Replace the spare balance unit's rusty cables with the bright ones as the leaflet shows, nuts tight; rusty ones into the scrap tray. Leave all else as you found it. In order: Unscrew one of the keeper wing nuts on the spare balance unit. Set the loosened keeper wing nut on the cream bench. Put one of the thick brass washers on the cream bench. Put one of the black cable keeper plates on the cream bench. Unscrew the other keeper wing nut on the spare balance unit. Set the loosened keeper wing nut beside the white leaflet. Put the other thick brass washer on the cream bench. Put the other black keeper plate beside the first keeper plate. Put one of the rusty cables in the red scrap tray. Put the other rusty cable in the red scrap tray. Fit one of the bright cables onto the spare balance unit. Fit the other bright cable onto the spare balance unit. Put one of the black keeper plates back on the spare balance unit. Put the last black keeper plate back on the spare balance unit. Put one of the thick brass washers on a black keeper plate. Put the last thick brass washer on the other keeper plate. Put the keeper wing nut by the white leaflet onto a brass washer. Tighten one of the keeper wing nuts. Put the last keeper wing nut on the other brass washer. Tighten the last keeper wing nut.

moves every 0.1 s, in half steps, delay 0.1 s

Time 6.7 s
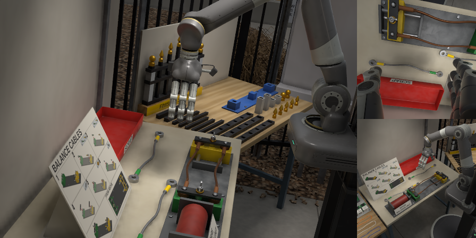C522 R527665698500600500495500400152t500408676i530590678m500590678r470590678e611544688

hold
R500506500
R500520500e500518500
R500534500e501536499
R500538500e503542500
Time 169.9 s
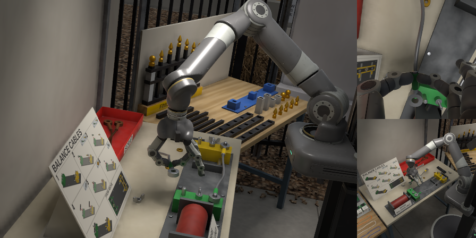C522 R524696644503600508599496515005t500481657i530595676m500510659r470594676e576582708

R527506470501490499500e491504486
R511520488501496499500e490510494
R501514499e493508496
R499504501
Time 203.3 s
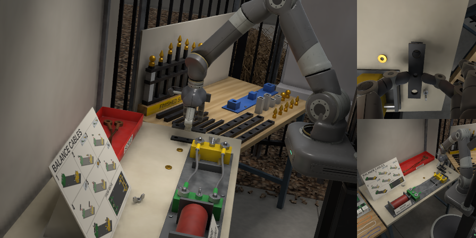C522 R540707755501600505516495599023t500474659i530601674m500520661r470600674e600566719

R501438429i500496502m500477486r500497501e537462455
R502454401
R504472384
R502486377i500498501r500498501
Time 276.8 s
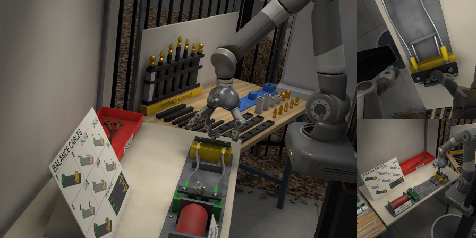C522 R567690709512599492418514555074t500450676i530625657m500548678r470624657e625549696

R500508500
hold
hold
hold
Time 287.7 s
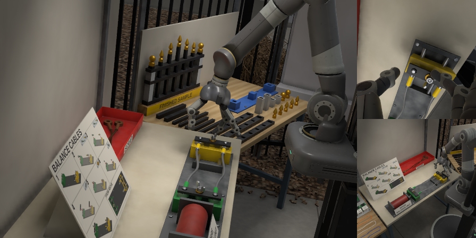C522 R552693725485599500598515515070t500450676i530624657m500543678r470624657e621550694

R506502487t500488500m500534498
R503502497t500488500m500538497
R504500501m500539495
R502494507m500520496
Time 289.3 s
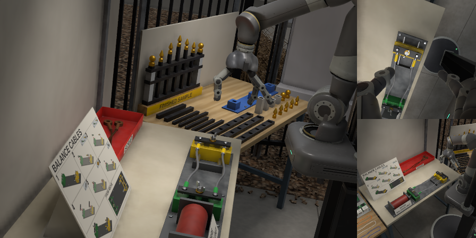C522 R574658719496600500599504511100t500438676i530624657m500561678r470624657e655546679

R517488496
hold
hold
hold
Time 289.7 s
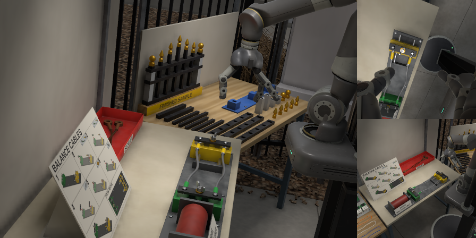C522 R578655718500600500599500511100t500438676i530624657m500561678r470624657e660546677

hold
hold
hold
hold
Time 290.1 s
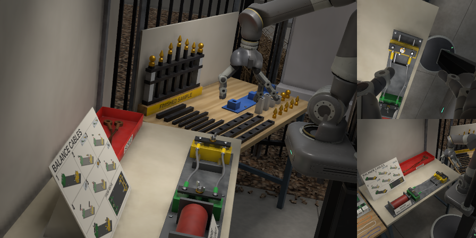C522 R578655718500600500599500511100t500438676i530624657m500561678r470624657e659546677

hold
hold
hold
hold
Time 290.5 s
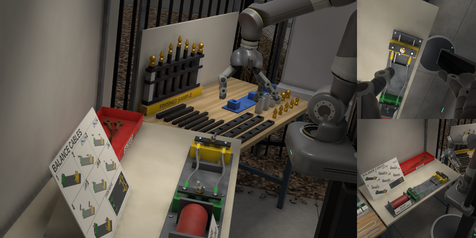C522 R578655718500600500599500511100t500438676i530624657m500561678r470624657e659546677

done
